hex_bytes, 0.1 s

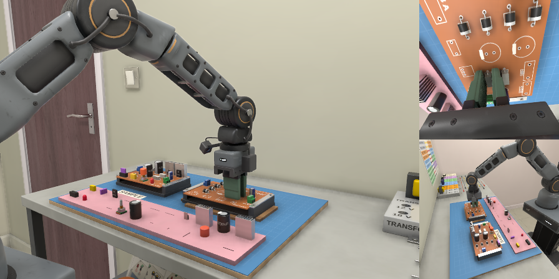R 56 251 735, 0 100 0, 60 0 80, 13. Base. Camera 306, 0 17 99, 100 1 0

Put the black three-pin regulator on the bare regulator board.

8008007BF80180081CDC8800800800
